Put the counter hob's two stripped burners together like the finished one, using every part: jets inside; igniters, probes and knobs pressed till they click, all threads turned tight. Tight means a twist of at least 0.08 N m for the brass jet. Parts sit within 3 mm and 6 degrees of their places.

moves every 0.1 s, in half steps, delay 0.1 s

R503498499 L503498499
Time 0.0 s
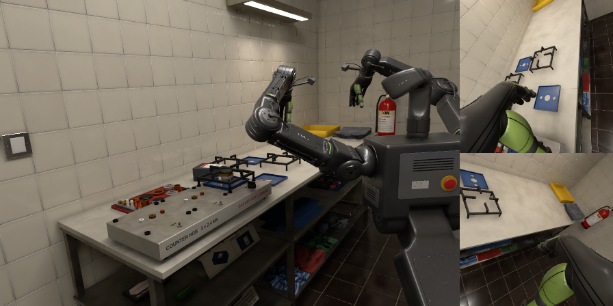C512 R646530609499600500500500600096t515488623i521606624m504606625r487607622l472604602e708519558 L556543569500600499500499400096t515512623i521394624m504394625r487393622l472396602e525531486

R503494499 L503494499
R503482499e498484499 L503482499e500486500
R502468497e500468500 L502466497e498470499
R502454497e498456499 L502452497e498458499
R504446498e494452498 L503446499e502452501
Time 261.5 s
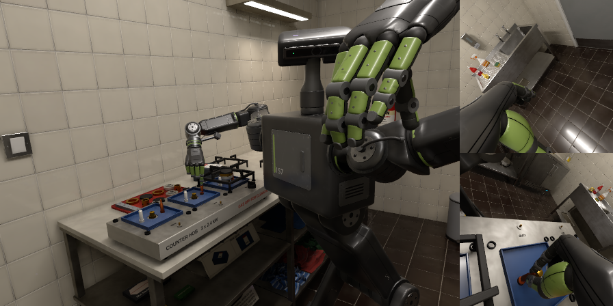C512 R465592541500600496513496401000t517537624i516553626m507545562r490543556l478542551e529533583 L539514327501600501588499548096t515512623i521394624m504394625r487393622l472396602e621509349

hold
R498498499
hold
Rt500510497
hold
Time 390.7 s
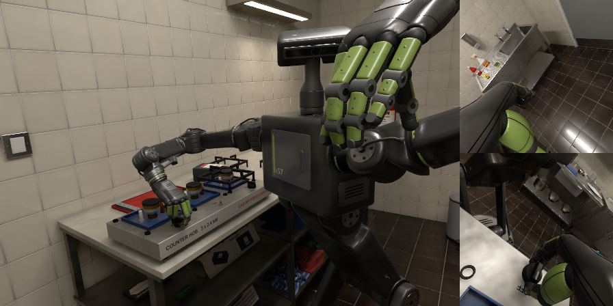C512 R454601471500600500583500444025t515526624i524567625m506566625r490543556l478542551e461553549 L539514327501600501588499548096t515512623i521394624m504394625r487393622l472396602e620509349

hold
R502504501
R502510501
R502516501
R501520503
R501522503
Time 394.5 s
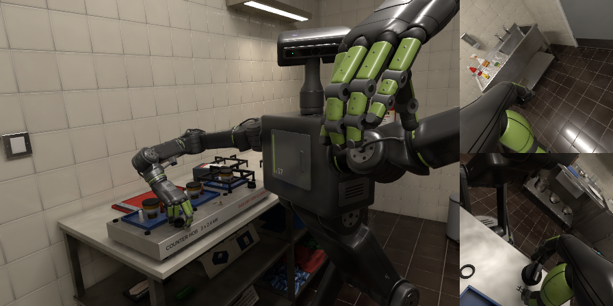C512 R454602471500600500583500445049t515514624i524578625m506578625r490540561l478540555e461553549 L539514326501600501588499548096t515512623i521394624m504394625r487393622l472396602e620509349

R500494504r500501503
Rr500500502l501499503
hold
R502486501r500499501
R502466501r500499501l500500501
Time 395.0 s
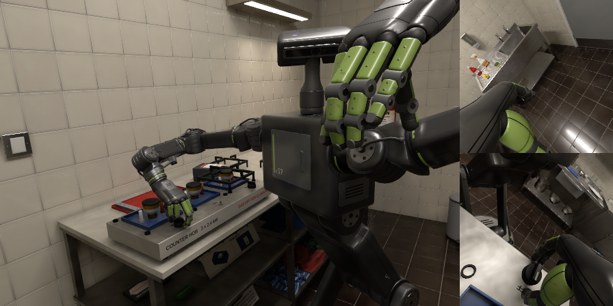C512 R454600471500600500583500445048t515515624i524578625m507578625r490541565l479539559e461553549 L539514327501600501588499548096t515512623i521394624m504394625r487393622l472396602e620509349

R497446505500504500500
R491434511500512500500
R478436526500522500500
R465450544500530500500
R455462559500536500500
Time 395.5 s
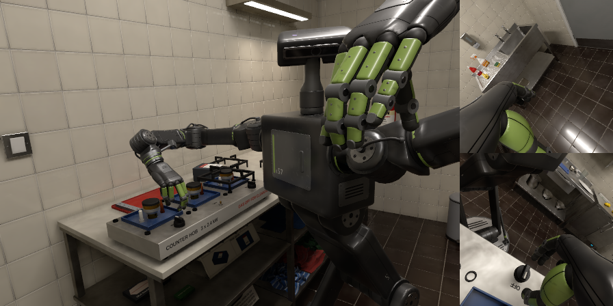C512 R449586476500600500574500433048t515515624i524578625m507578625r490540566l479539560e464548554 L539514326501600501588499548096t515512623i521394624m504394625r487393622l472396602e620509349

R452468567500538500500
R456478572500538500500
R459488576500538500500
R462496578502538501500
R465498580502538501500
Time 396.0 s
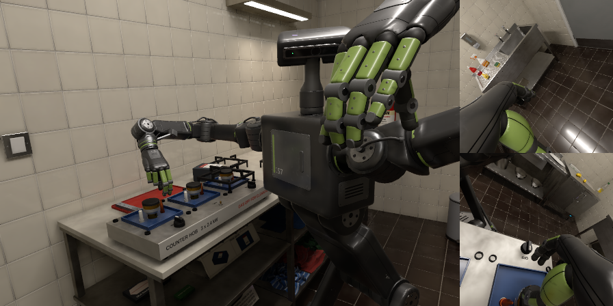C512 R439581494500600500549500413048t515515624i524578625m507578625r490540566l479539560e473545563 L539514327501600501588499548096t515512623i521394624m504394625r487393622l472396602e620509349

R470502583500538500500
R475506584500536500500
R479510584502536501500
R485512583502538501500
R488514585500538500500e554486527
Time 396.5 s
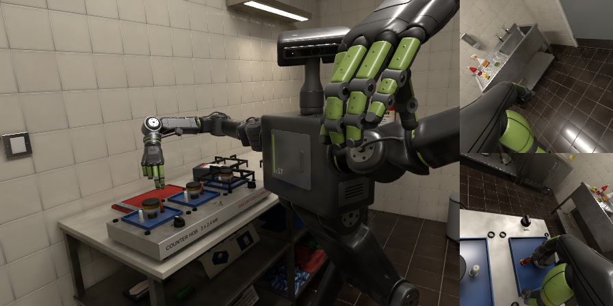C512 R431583518500600500513500401048t515515624i524578625m507578625r490540566l479539560e490539575 L539514327501600501588499548096t515512623i521394624m504394625r487393622l472396602e620509349

R490516586500538500500e556490524
R494514584500538500500
R498514584500538500500
R500516585502536501500
R503516585502536501500
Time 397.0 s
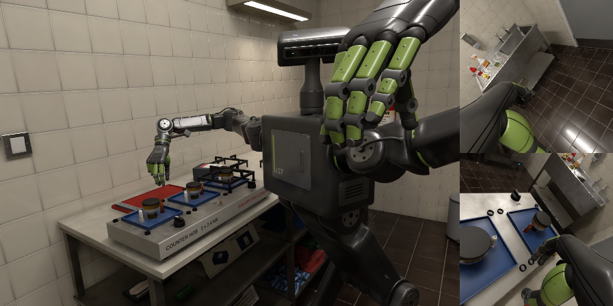C512 R430587541500600500478500403048t515515624i524578625m507578625r490540566l479539560e504536580 L539514327501600501588499548096t515512623i521394624m504394625r487393622l472396602e620509349

R505514584500538500500
R508514584500538500500
R511514583502538501500
R516514582502538501500
R526514578500538500500
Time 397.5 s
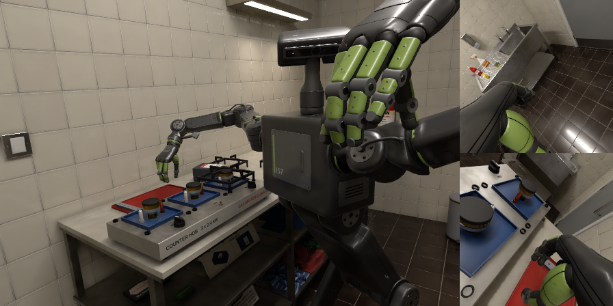C512 R432591562500600500448500414048t515515624i524578625m507578625r490540566l479539560e513533582 L539514327501600501588499548096t515512623i521394624m504394625r487393622l472396602e620509349

R535514575500538500500
R537516571500536500500
R532520568500536500500
R520528570501538498500
R504538571503538499500
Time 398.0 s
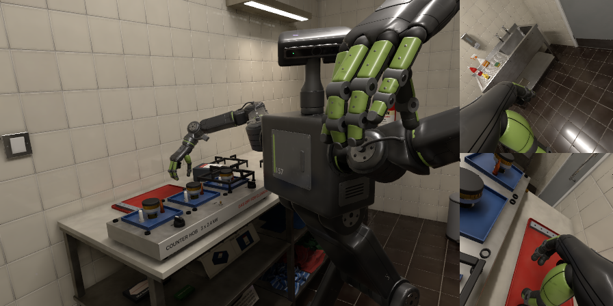C512 R441597584500600500420500441048t515515624i524578625m507578625r490540566l479539560e527531582 L539514327501600501588499548096t515512623i521394624m504394625r487393622l472396602e620509349

R494540565502534501500
R491536551500530500500
R493530536500522500500
R497524524502514501500
R497514512
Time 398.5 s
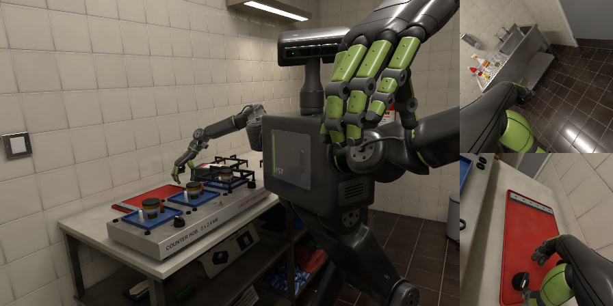C512 R440607597500600500408500462048t515515624i524578625m507578625r490540566l479539560e526535583 L539514327501600501588499548096t515512623i521394624m504394625r487393622l472396602e620509349

R498504503
R499500497501500498500
R499498497
hold
R499504497
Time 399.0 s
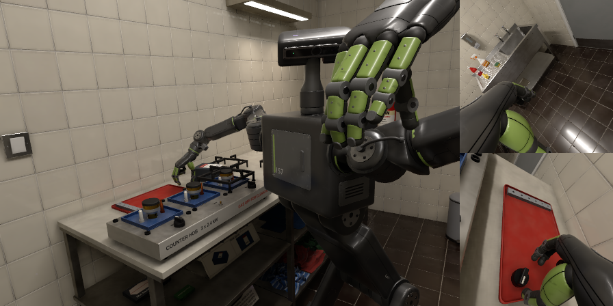C512 R440608598500600500407500462048t515515624i524578625m507578625r490540566l479539560e525535583 L539514327501600501588499548096t515512623i521394624m504394625r487393622l472396602e620509349

R499512494
R499522494
R498528496
R499530497
R499530497
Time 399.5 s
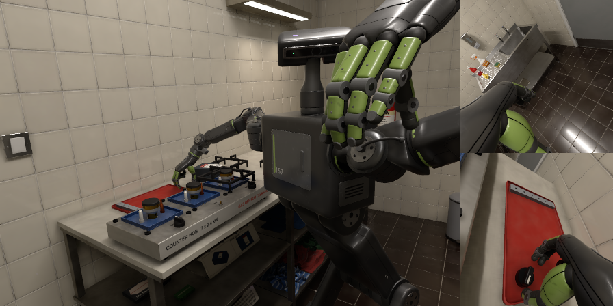C512 R440614597500600500407500462048t515515624i524578625m507578625r490540566l479539560e524537583 L539514327501600501588499548096t515512623i521394624m504394625r487393622l472396602e620509349

R499526497
R499518497
R499510497
hold
hold
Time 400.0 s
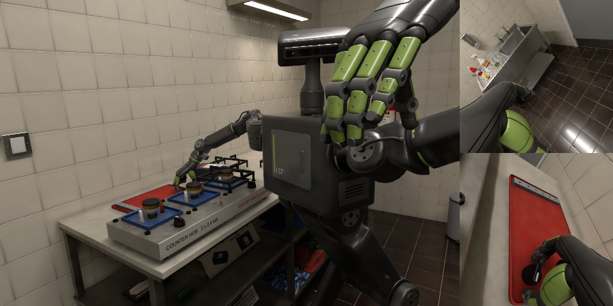C512 R440619597500600500407500462048t515515624i524578625m507578625r490540566l479539560e523540583 L539514327501600501588499548096t515512623i521394624m504394625r487393622l472396602e620509349

hold
hold
hold
R496498495
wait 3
Rt500505500i500495500m500495500
hold
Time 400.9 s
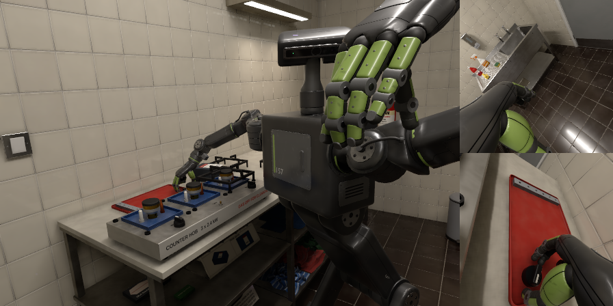C512 R439619597500600500407500462047t515515624i523578625m507578625r490540566l479539560e523540583 L539514327501600501588499548096t515512623i521394624m504394625r487393622l472396602e620509349

Ri500495500m500495500
Rt500504500i500495500m500495500
Ri500495500m500495500
Rt500503500i500495500m500495500
Rt500503500i500495500m500495500
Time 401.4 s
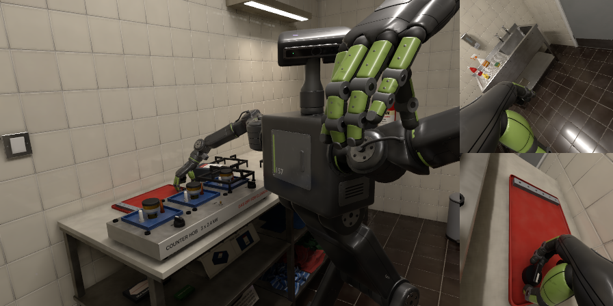C512 R439619597500600500407500462033t515521624i523569625m507569625r490540566l479539560e523540583 L539514327501600501588499548096t515512623i521394624m504394625r487393622l472396602e620509349

Rt500499500i500495500m499500500
Rt500501500i500499500m500499500
Rt500508499i500498499m500496498r500501499l500500499
Rt501516497i499495498m500493497r500500497l501500497
Rt501513498m500494498
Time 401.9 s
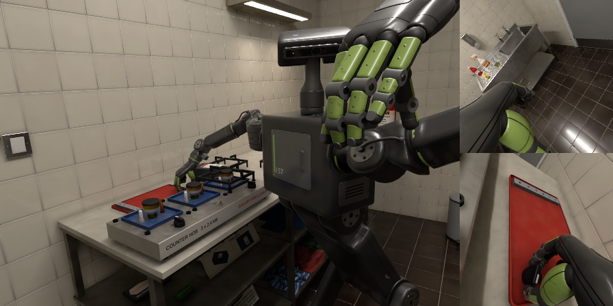C512 R439618597500600500407500462030t515522624i524567625m506567625r490540565l478539559e523540583 L539514327501600501588499548096t515512623i521394624m504394625r487393622l472396602e620509349

Rt501512498m500494499r500500497l501501497
Ri499495499r500500497l501501497
Rt501513497m500493498r500500497
Rr500500497l500500498
hold
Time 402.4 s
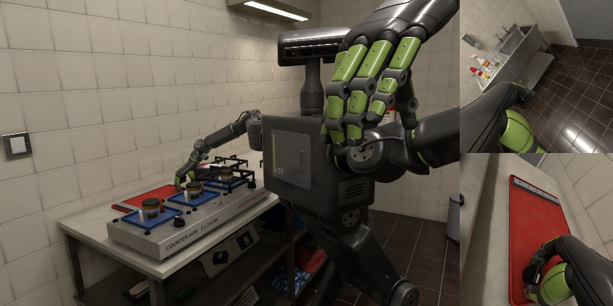C512 R439619597500600500407500462028t516523624i523566625m507567626r490540560l479540554e523540583 L539514327501600501588499548096t515512623i521394624m504394625r487393622l472396602e620509349

R499492497i500494498r500501497l500500498
R499476497l500501498
R502458494500496500500t500513497m499492497
R506448487500486500500i499494499r499501499l500501499
R510442480500474500500
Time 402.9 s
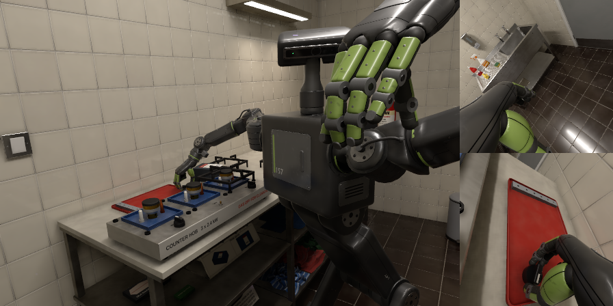C512 R440614596500600500408500461028t516523624i524566625m507567625r490541557l479540552e525538583 L539514327501600500588499548096t515512623i521394624m504394625r487393622l472396602e620509349

R514438471500466500500
R515438465500464500500t501515497r500501499l500501499
R519438462500464500500t501516496i499493498m500492497
R519436460498462499500t501517496r500502499
R517436459498462499500e501482498
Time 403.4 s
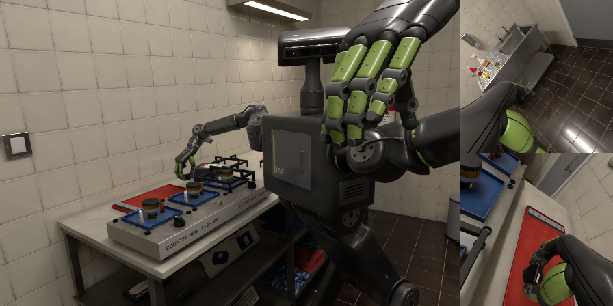C512 R444598589499600501423500436028t515523624i524566625m506567625r490542556l478542551e529534583 L539514327501600500588499548096t515512623i521394624m504394625r487393622l472396602e620509349

R517438459500464500500
R519440460501464498500
R519444455499462497500
R522458450498462499500
R525474442498464499500
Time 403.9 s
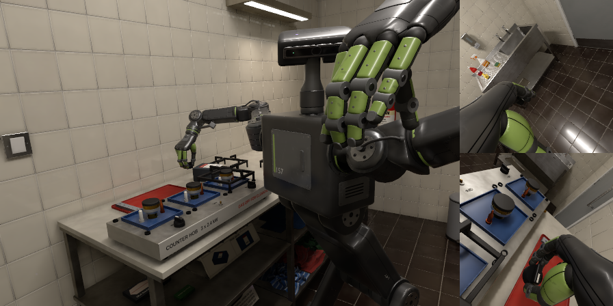C512 R450581577500600500452500412027t515524624i524565625m506567625r490543556l478542551e530530582 L539514327501600501588499548096t515512623i521394624m504394625r487393622l472396602e621509349

R529486436500464500500
R532494432500462500500
R533498431498462499500
R533500431498464499500
R533500431498464499500
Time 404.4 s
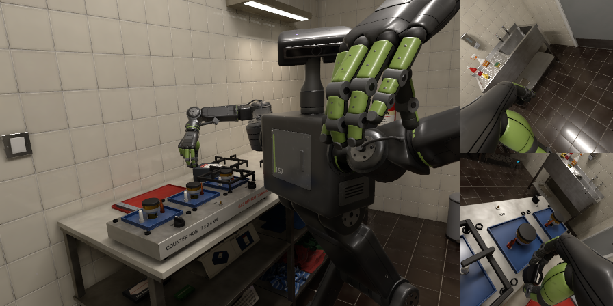C512 R458579560499600500485500401027t515524624i524565625m506567625r490543556l478542551e532531582 L539514327501600501588499548096t515512623i521394624m504394625r487393622l472396602e620509349

R534502432498462499500
R533504431500462500500
R533506431500464500500
R533506433498464499500
R533508433498462499500
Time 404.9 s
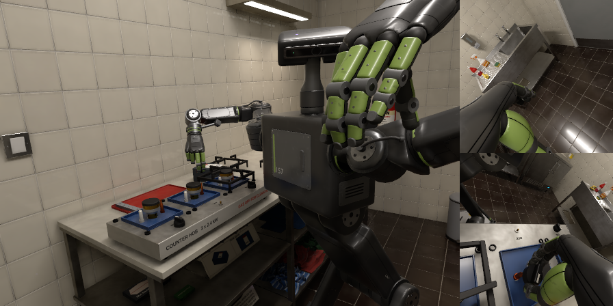C512 R467580544499600500516500401027t515524624i524565625m506567625r490543556l478542551e531531582 L539514327501600501588499548096t515512623i521394624m504394625r487393622l472396602e620509349

R533510433500462500500
R534514436501464498500
R532524440499464497500
R531532444498464499500
R532538447498464499500
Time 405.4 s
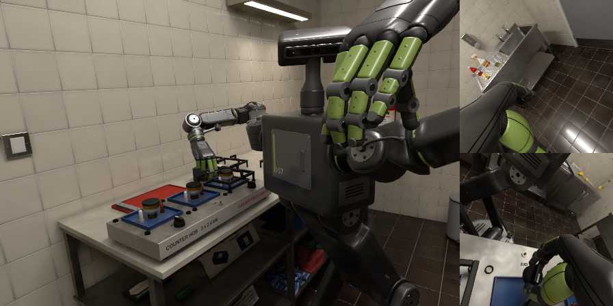C512 R477585525500600500552500414027t515524624i524565625m506567625r490543556l478542551e522533582 L539514327501600501588499548096t515512623i521394624m504394625r487393622l472396602e621509349

R531542448498464499500
R528538456500468500500
R523530465500474500500
R516520475498482499500
R511514483498488499500
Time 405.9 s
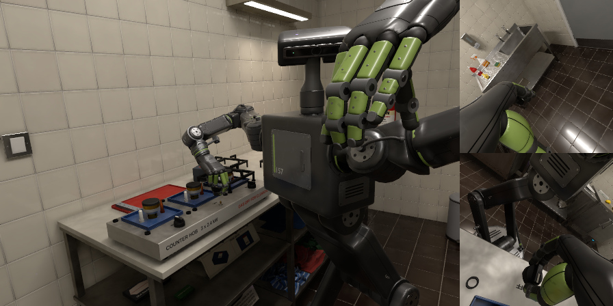C512 R485594514500600500574500433027t515524624i524565625m506567625r490543556l478542551e511534581 L539514327501600501588499548096t515512623i521394624m504394625r487393622l472396602e621509349

R504506493499494502500
R501500498
R500498500500500500500
hold
R498500499
